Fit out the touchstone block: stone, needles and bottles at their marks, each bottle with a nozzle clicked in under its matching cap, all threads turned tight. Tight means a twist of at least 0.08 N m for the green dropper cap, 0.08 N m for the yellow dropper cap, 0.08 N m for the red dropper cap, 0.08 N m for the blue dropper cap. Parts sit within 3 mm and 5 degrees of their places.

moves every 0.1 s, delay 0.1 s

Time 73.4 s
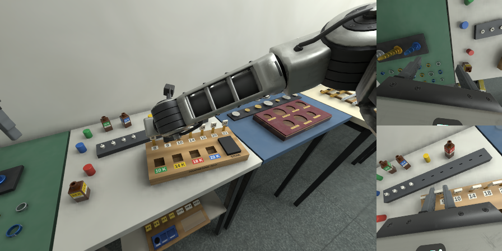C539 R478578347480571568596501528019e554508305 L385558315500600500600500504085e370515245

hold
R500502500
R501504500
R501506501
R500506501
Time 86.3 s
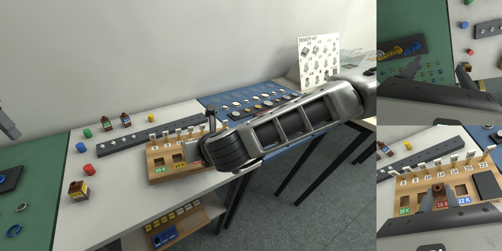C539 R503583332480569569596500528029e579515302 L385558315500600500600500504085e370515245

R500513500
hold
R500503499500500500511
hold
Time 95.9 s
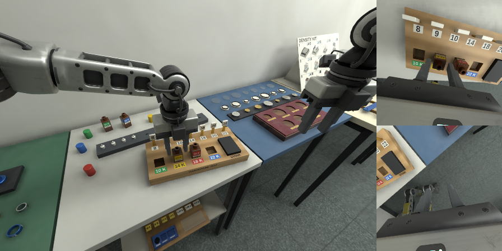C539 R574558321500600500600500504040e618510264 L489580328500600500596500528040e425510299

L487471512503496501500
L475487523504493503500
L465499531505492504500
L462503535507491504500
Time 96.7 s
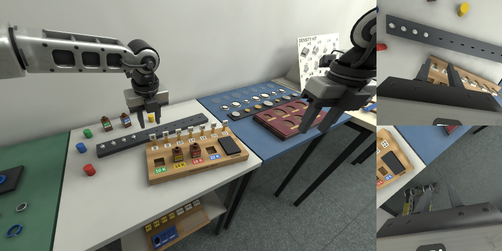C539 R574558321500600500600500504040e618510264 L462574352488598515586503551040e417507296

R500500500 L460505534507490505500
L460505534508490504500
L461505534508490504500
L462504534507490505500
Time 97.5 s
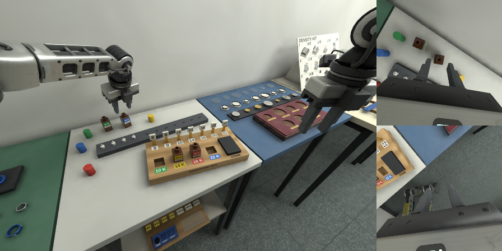C539 R574558321500600500600500504040e618510264 L431579379471592527568501573040e419516299

L498507503
hold
hold
hold
hold
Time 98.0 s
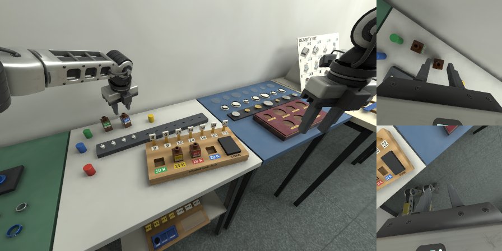C539 R574558321500600500600500504040e618510264 L430581379470591527568500573040e420517299

L500506500
L500513500
L500519500500499500500
L500519500
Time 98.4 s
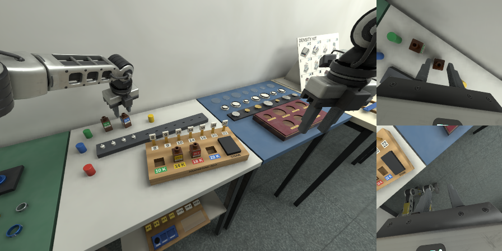C539 R574558321500600500600500504040e618510264 L430586379470591527568500574040e420519299

L500517500
L500513500
L500507500
hold
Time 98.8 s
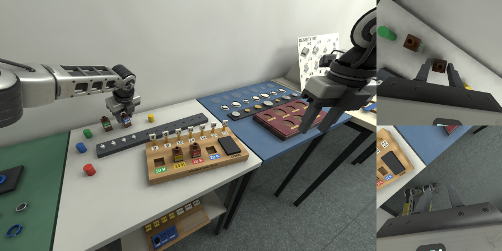C539 R574558321500600500600500504040e618510264 L430592379470591527567500574040e421522300

hold
L500500500500500500486
hold
hold
hold
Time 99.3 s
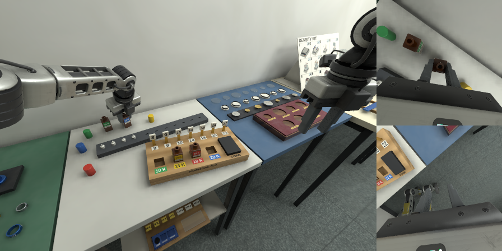C539 R574558321500600500600500504040e618510264 L430592379470591527567500574029e421522300

hold
L500500500500500500495
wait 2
L500490500
L501478500
L501465499
L503458498500501500500
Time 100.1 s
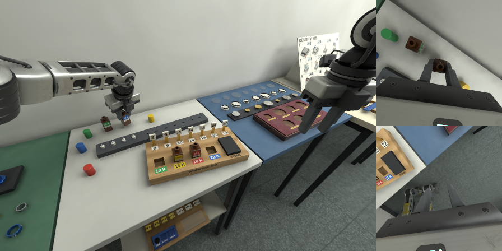C539 R574558321500600500600500504040e618510264 L430585379470591527567500574029e420518299

L510460495500502500500
L517468492500503500500e501477495
L526478487500504500500
L535486483500506500500
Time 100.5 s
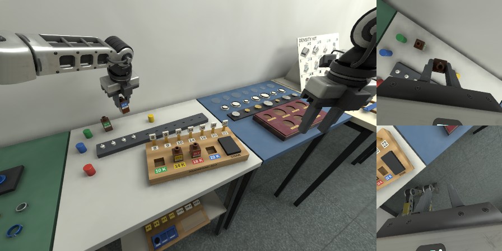C539 R574558321500600500600500504040e618510264 L436569377471591529570500571029e420508297

L542494480500508500500
L546499478500508500500
L547501477499508500500
L547500477499509500500
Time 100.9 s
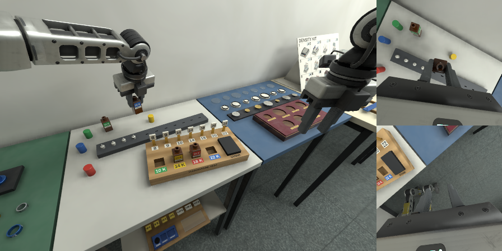C539 R574558321500600500600500504040e618510264 L455567367474591532578500563029e423504297

L548500476500509499500
L548501476500508499500
L547501477500508500500
L547500477500509500500
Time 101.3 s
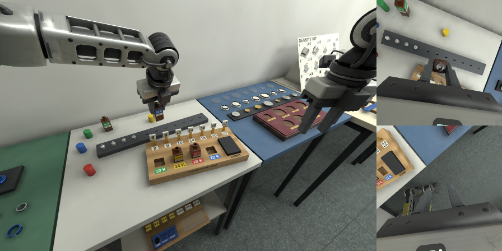C539 R574558321500600500600500504040e618510264 L476568357479591535585500552029e431502298

L547500477500509500500e526494500
L547501477500508500500
L548501476499508500500
L547502477499509500500
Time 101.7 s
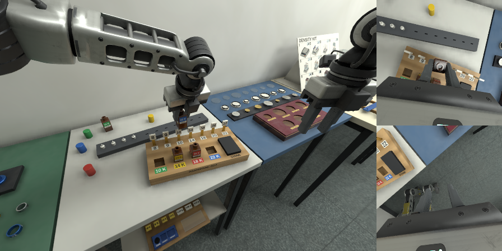C539 R574558321500600500600500504040e618510264 L497568347483591537591500540029e444500298

L541507480500508500500
L534513483500506499500
L524520488500504499500
L514525493500503500500
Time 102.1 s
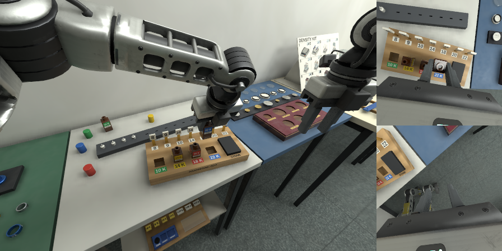C539 R574558321500600500600500504040e618510264 L514572338487591539595500530029e455503298

L507525497
L503519499
L500510499
L499503500
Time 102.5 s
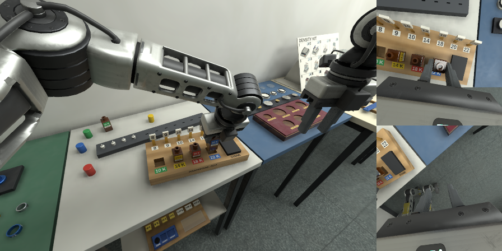C539 R574558321500600500600500504040e618510264 L517581337488591539596501529029e457508299

hold
L500500500
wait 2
L500501500
L500503500
L500505500
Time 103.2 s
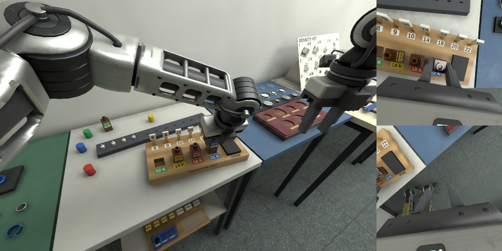C539 R574558321500600500600500504040e618510264 L517582337488591539596500529029e457508299

L500506500
L500504500
hold
hold
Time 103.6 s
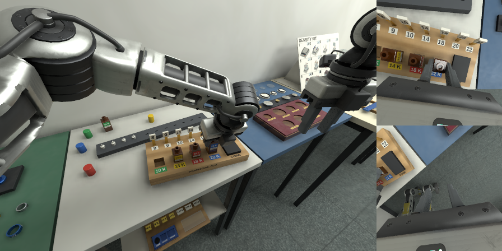C539 R574558321500600500600500504040e618510264 L517584337488591539596500529029e457509299

L500507499
L500513499
L500510500
L500503501500500500511
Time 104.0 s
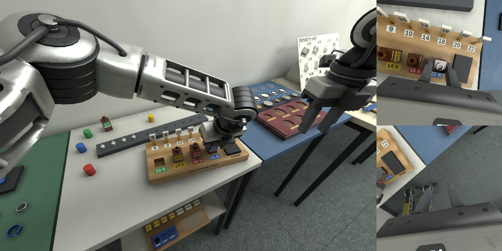C539 R574558321500600500600500504040e618510264 L517588336488591539596501529029e458511299

hold
hold
hold
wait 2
L500490500
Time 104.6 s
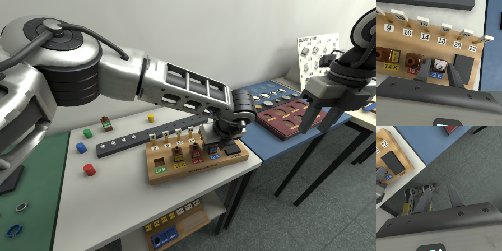C539 R574558321500600500600500504040e618510264 L517588337488591539596501529040e458511299

L500479500
L500467500
L497461501
L483471506500498500500
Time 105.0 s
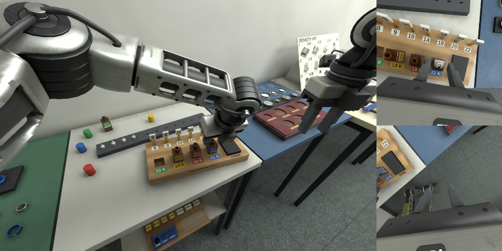C539 R574558321500600500600500504040e618510264 L517577337488591539596500529040e456504298

L467487511500497500500
L457497515500496500500e466492500
L454502516500496500500
L453504517500496500500
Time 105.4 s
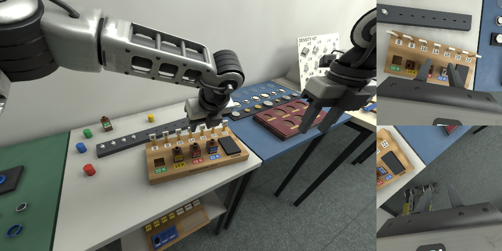C539 R574558321500600500600500504040e618510264 L502571342486591538594500533040e442501298

L452504517500495500500
L451504517500495500500
L452504517500496500500
L452504517500496500500
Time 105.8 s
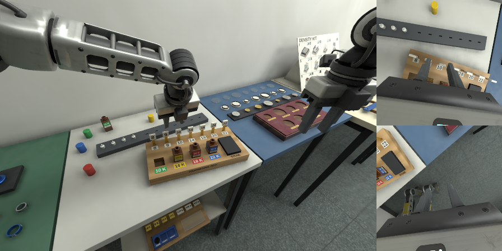C539 R574558321500600500600500504040e618510264 L480573349484591537592500540040e426502297

L452503516500495500500
L452503517500495501500e475502492
L452504517500496501500e477503492
L453503517500496500500e477505492
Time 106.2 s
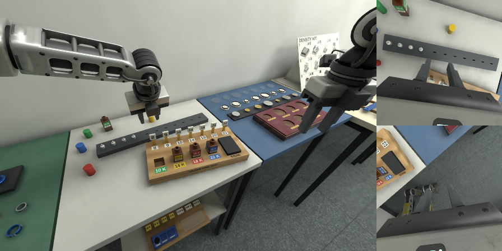C539 R574558321500600500600500504040e618510264 L459575357481591536589500546040e414504293

L452504517500495500500e478507492
L452504517500495500500e481508493
L452504517500496500500e483508493
L452503517501496500500
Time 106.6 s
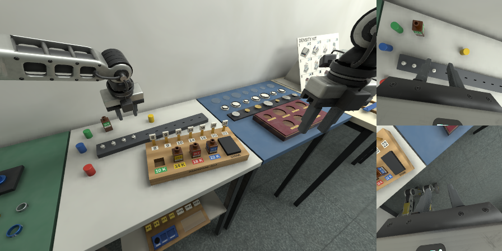C539 R574558321500600500600500504040e618510264 L438576364479592534586500552040e405507290

L453503516501496500500
L456504515500496501500
L462505513500496500500
L476508509
